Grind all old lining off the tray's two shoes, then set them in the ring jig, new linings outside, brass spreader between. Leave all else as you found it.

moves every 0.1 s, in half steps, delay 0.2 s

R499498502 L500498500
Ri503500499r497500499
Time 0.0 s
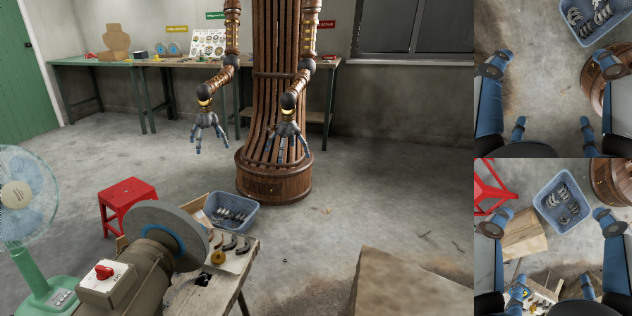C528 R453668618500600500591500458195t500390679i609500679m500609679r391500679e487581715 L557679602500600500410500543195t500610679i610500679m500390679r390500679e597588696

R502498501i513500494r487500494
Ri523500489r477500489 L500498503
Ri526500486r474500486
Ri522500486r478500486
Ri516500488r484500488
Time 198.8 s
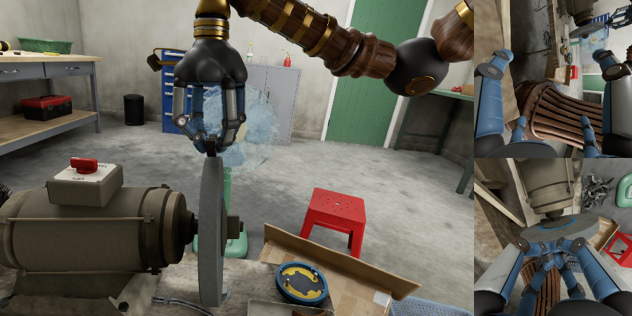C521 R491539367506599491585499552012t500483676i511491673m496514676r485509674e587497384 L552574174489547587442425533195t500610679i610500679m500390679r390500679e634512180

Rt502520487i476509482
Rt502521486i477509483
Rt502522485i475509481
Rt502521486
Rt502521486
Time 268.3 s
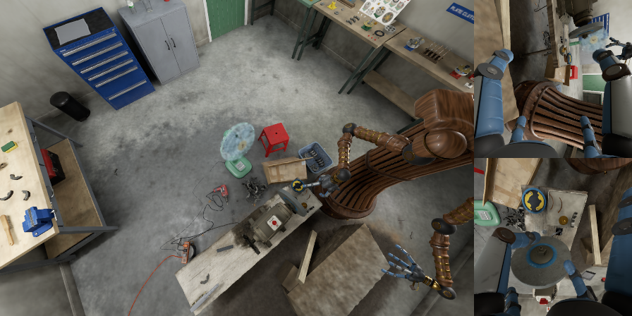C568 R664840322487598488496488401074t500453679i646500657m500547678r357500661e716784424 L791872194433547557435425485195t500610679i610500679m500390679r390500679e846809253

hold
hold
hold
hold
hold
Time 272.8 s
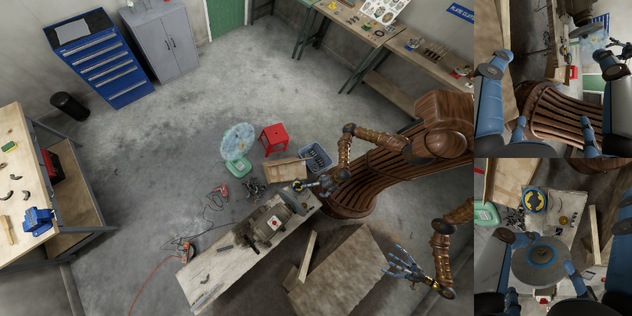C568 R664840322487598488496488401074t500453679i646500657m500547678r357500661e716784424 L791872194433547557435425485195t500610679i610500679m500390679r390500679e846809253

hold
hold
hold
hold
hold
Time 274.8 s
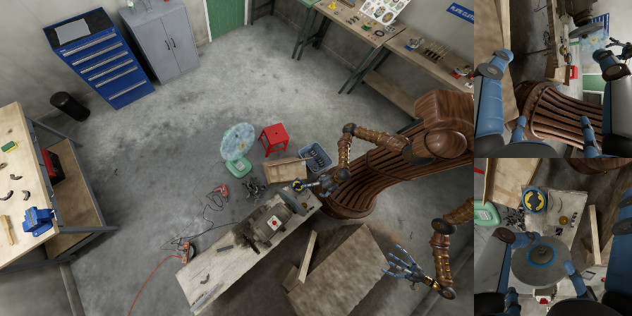C568 R664840322487598488496488401074t500453679i646500657m500547678r357500661e716784424 L791872194433547557435425485195t500610679i610500679m500390679r390500679e846809253

hold
hold
hold
hold
hold
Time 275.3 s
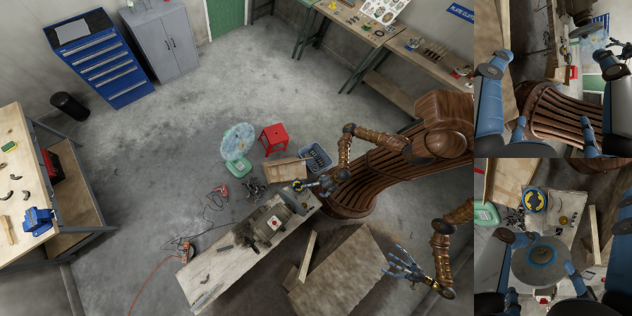C568 R664840322487598488496488401074t500453679i646500657m500547678r357500661e716784424 L791872194433547557435425485195t500610679i610500679m500390679r390500679e846809253

hold
hold
hold
hold
hold
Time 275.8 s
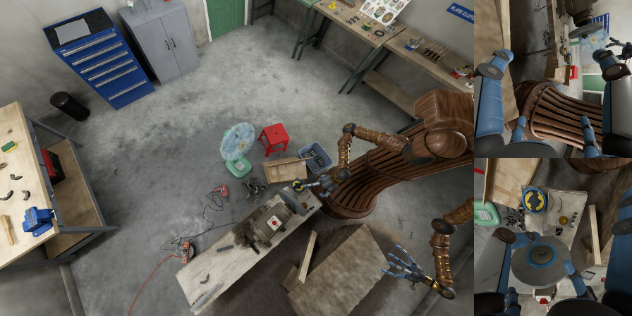C568 R664840322487598488496488401074t500453679i646500657m500547678r357500661e716784424 L791872194433547557435425485195t500610679i610500679m500390679r390500679e846809253

hold
hold
hold
hold
hold
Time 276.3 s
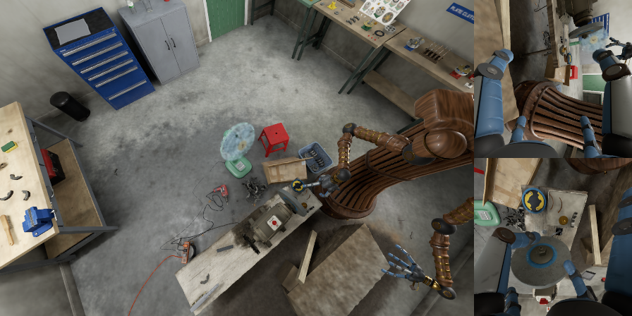C568 R664840322487598488496488401074t500453679i646500657m500547678r357500661e716784424 L791872194433547557435425485195t500610679i610500679m500390679r390500679e846809253

B497502499
B492507496
B484514493
B477521489
B471527486
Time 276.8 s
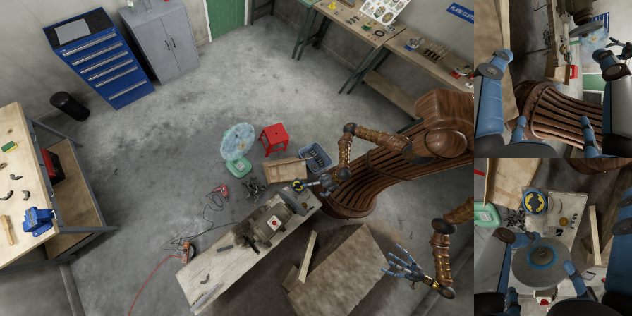C568 R667840326487599489495488401074t500453679i646500657m500547678r357500661e721784428 L792872196434547558435425486195t500610679i610500679m500390679r390500679e849810255

B465532484
B460536482
B457539480
B448544472
B435552461
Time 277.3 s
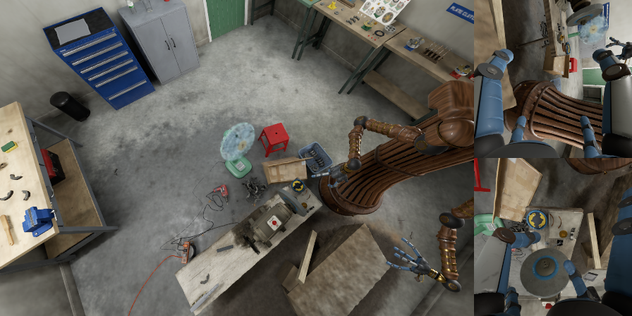C568 R691837341485598488492487401074t500453679i646500657m500547678r357500661e744784440 L811870207435547560436424489195t500610679i610500679m500390679r390500679e866809262

B427557447
B433548455
B443549473
B449551477
B452551477
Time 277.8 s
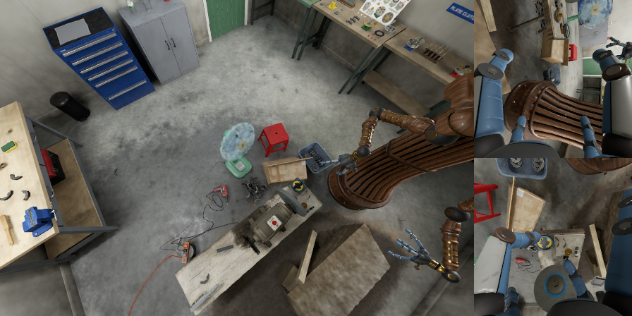C568 R725840381485598490479487403074t500453679i646500657m500547678r357500661e794781471 L827870233444549567433426498195t500610679i610500679m500390679r390500679e892811281

B459546482
B466538484
B472529485
B476522487
B479518490
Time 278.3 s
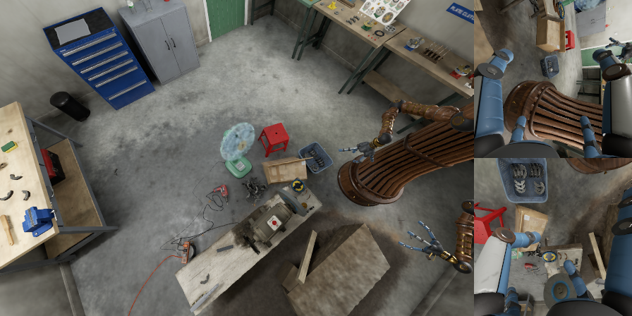C568 R754840395485598492473488405074t500453679i646500657m500547678r357500661e828784482 L846872240448547572434425501195t500610679i610500679m500390679r390500679e914809285

B484513494
B491507497
B496501498
B494494495
B487488491
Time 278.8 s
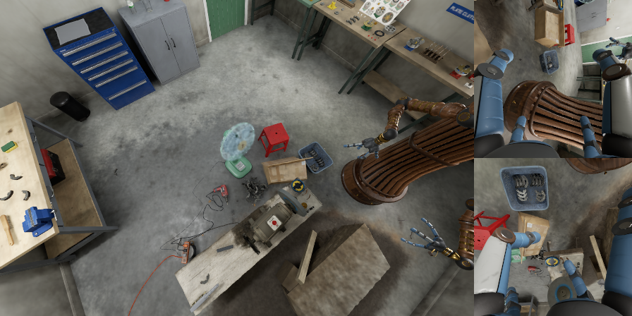C568 R763840402484598492470488405074t500453679i646500657m500547678r357500661e840784487 L852872245450547573434425503195t500610679i610500679m500390679r390500679e921809288

B479482486
B471477481
B465472476
B460467473
B456464470
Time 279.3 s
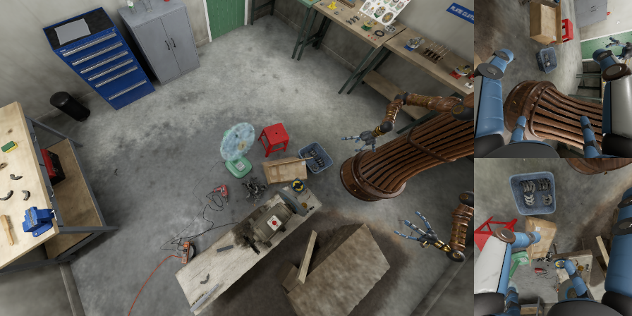C568 R763840426484598493465488407074t500453679i646500657m500547678r357500661e845783507 L842872265454547575434425507195t500610679i610500679m500390679r390500679e913810304

B452461467
B449459464
B447457463
B446457463
B445455464
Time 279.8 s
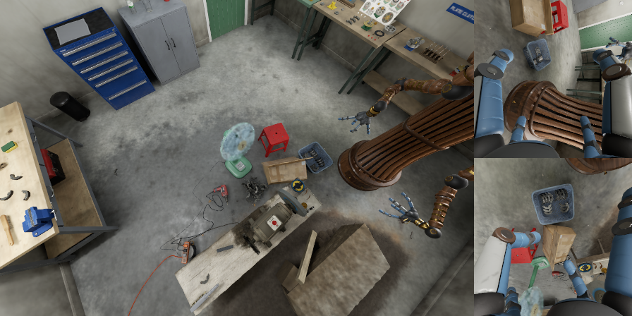C568 R767840478483598495453488413074t500453679i646500657m500547678r357500661e858784547 L824871308465547581435425515195t500610679i610500679m500390679r390500679e900810337

B440451472
B445456475
B453464467
B460468466
B466472470
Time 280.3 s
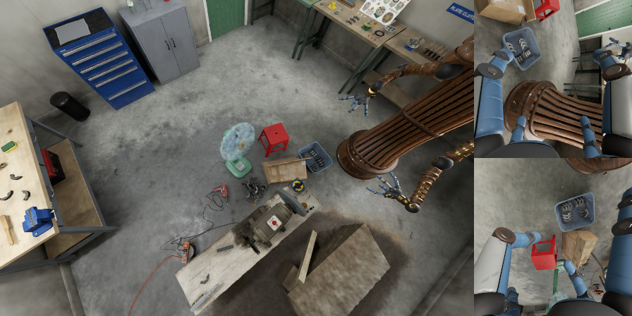C568 R778840531483598498443488419074t500453679i646500657m500547678r357500661e877784589 L814872355475547585438425523195t500610679i610500679m500390679r390500679e893809374

B473477476
B478482482
B484487488
B491492492
hold
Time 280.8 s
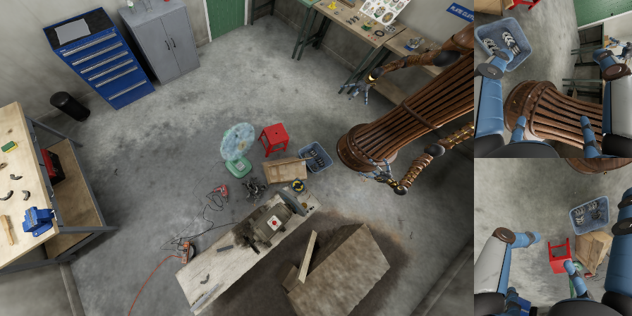C568 R788840562482598499436488424074t500453679i646500657m500547678r357500661e891784610 L809872383482547586440425528195t500610679i610500679m500390679r390500679e889809395

B500497499
B500494501
B500489501
B500485500
B499480500
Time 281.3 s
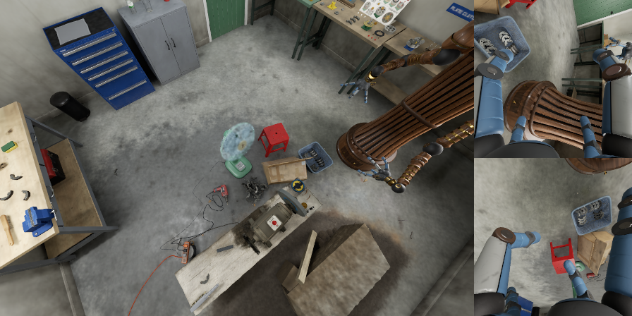C568 R786840565482598499436488424074t500453679i646500657m500547678r357500661e890784613 L807872386482547586440425528195t500610679i610500679m500390679r390500679e888809398

B499477500
B500474500
B500470500
B500466501
B500463501
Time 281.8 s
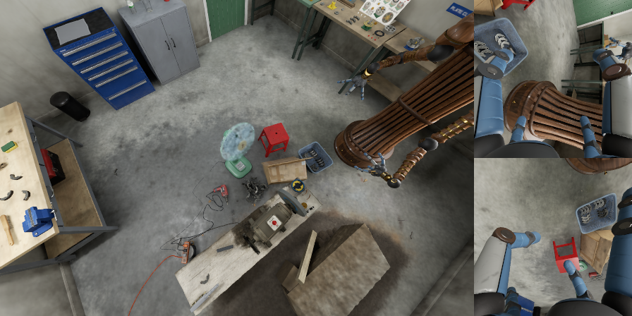C568 R780840575482598499436488424074t500453679i646500657m500547678r357500661e884784624 L800872397482547586440425528195t500610679i610500679m500390679r390500679e880809409

B500460500
B500456500
B500453500
B500450500
B500447500
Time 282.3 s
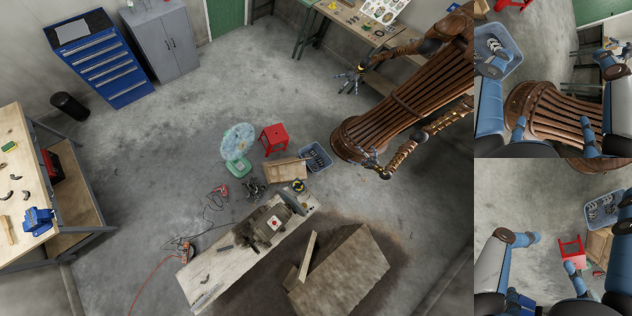C568 R767840594483598499436488424074t500453679i646500657m500547678r357500661e871784643 L788872415482547586440425528195t500610679i610500679m500390679r390500679e868809428

B500445501
B500442501
B500440500
B500438500
B500436500
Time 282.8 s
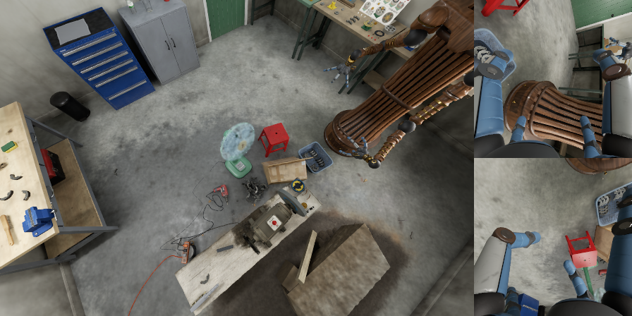C568 R750840620483598499436488424074t500453679i646500657m500547678r357500661e854784669 L771872441482547586440425528195t500610679i610500679m500390679r390500679e851809454

B500434501
B500433501
B501432501
B500431500
B500430500
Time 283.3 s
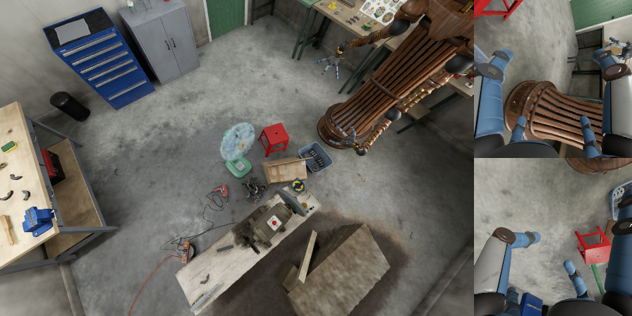C568 R730840649483598499436488424074t500453679i646500657m500547678r357500661e833784699 L751872471482547586440425528195t500610679i610500679m500390679r390500679e831809483

B500429500
B500429501
B500429501
B500429500
B500430500
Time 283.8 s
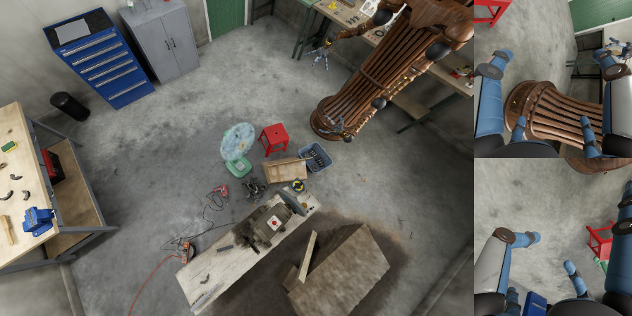C568 R708840681483598499436488424074t500453679i646500657m500547678r357500661e812784731 L730872503482547586440425528195t500610679i610500679m500390679r390500679e810809516

B500431501
B500431501
B500432500
B500433500
B500435500
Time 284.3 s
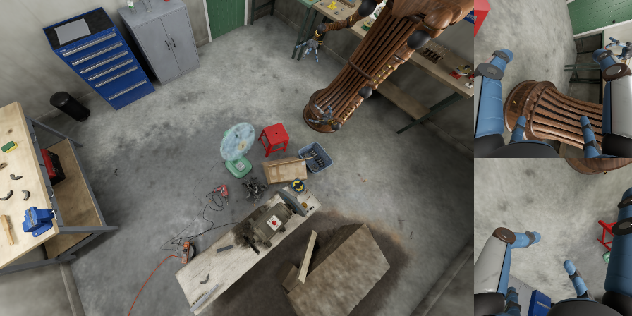C568 R687840712483598499436488424074t500453679i646500657m500547678r357500661e790784762 L709872534481547586440425528195t500610679i610500679m500390679r390500679e789809547

B500437501
B500439501
B500441500
B500443500
B500446500
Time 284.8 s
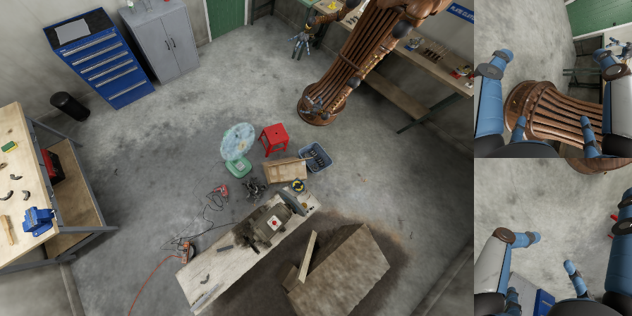C568 R668840741483598499437488424074t500453679i646500657m500547678r357500661e771784790 L690872562481547586440425528195t500610679i610500679m500390679r390500679e770809575

B500448501
B500451500
B500454500
B500458500
B500461501
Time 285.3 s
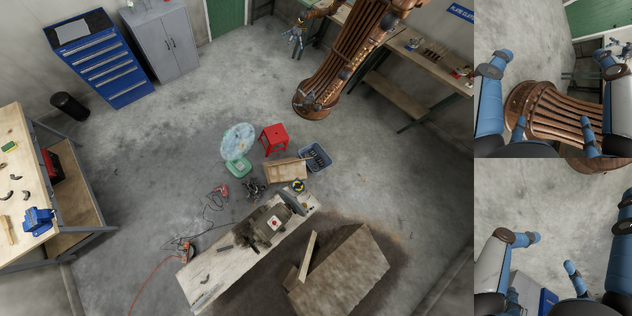C568 R652840764483598499437488424074t500453679i646500657m500547678r357500661e755784813 L674872585481547586440425528195t500610679i610500679m500390679r390500679e755809598

B500464500
B500468500
B500472500
B500475501
B500479500
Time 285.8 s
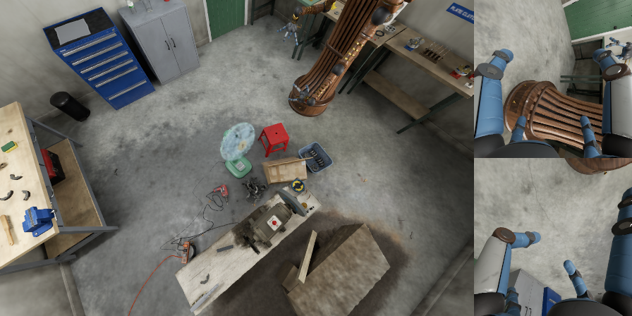C568 R641840779483598499437488424074t500453679i646500657m500547678r357500661e745784829 L664872600481547586440425528195t500610679i610500679m500390679r390500679e744809614

B500483500
B500487500
B500491500
B500495500
B501498500
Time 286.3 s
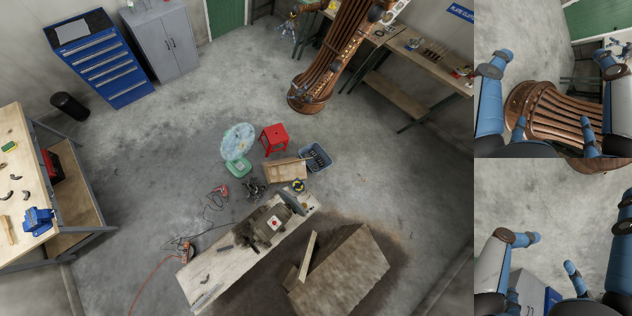C568 R636840786483598499437488424074t500453679i646500657m500547678r357500661e740784836 L659872608481547586440425528195t500610679i610500679m500390679r390500679e739809621

B503496500
B506491500
B510484500
B513478500
B517473500
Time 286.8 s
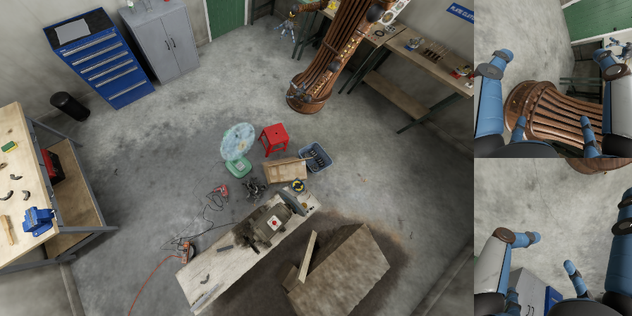C568 R633840788482598499437488423074t500453679i646500657m500547678r357500661e735784838 L655872609481547586440425528195t500610679i610500679m500390679r390500679e735809623

B520468500
B522463500
B525459501
B528456501
B530452500
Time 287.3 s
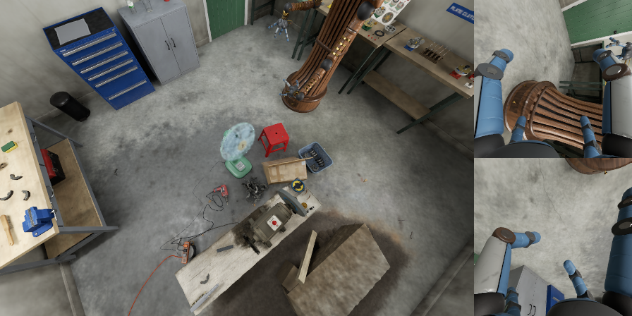C568 R613840797482598499437488423074t500453679i646500657m500547678r357500661e716784847 L636872618481547586440425528195t500610679i610500679m500390679r390500679e716809632

B531448500
B533445500
B535443500
B537441500
B538439500
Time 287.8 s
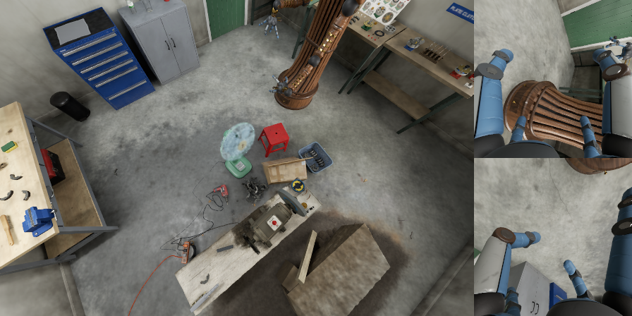C568 R582840810483598499437488423074t500453679i646500657m500547678r357500661e685784861 L605872632481547586440425528195t500610679i610500679m500390679r390500679e685809645

B538438500
B538438500
B538438500
B537439500
B537440500
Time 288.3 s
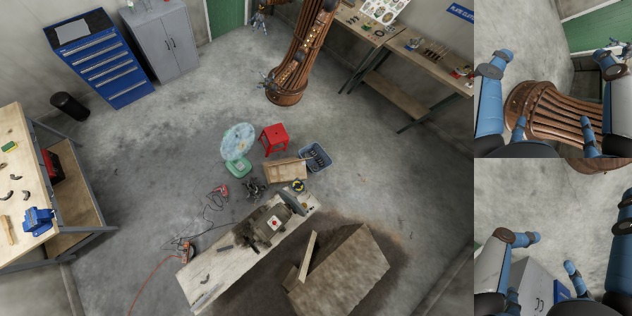C568 R546840827483598499437488423074t500453679i646500657m500547678r357500661e649784877 L569872648481547586440425528195t500610679i610500679m500390679r390500679e649809662

B536442500
B535444500
B533447501
B531449501
B529453500
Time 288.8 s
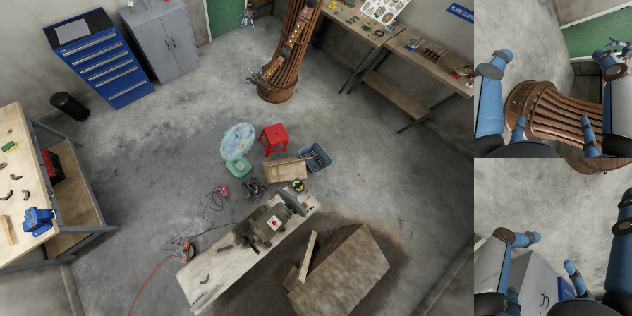C568 R512840841483598499437488423074t500453679i646500657m500547678r357500661e615784892 L535872663481547586440425528195t500610679i610500679m500390679r390500679e615809677

B526457500
B524461500
B521465500
B518471500
B515476500
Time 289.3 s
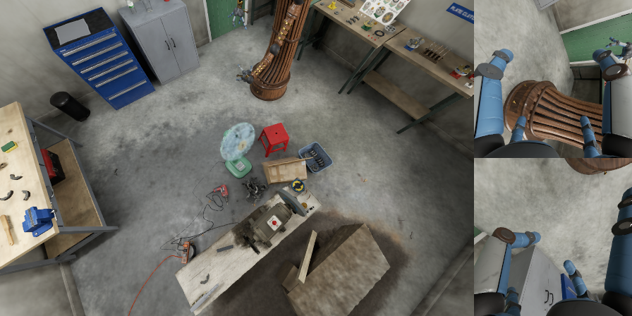C568 R487840852483598499437488423074t500453679i646500657m500547678r357500661e591784903 L511872674481547586440425528195t500610679i610500679m500390679r390500679e591809688

B512481500
B508486500
B505492500
hold
hold
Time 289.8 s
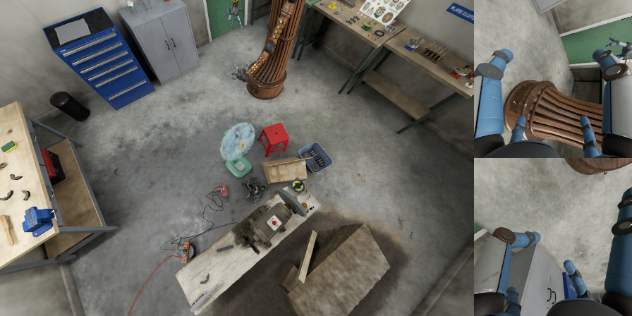C568 R477840857483598499437488423074t500453679i646500657m500547678r357500661e581784907 L501872678481547586440425528195t500610679i610500679m500390679r390500679e581809692

hold
B502499500
B506498501
B510497503
B515497504
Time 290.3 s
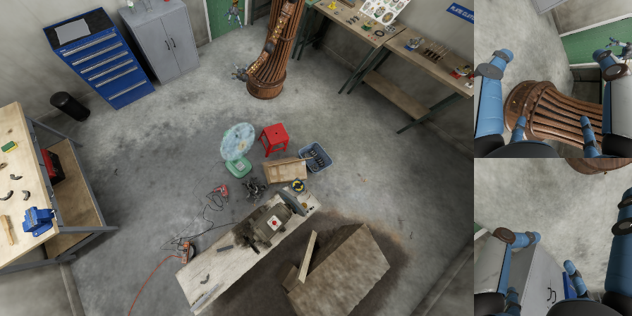C568 R476840856482598498437488423074t500453679i646500657m500547678r357500661e579784907 L499872678481547586440425528195t500610679i610500679m500390679r390500679e580809692

B520496505
B525495506
B529494507
B533494508
B537493509
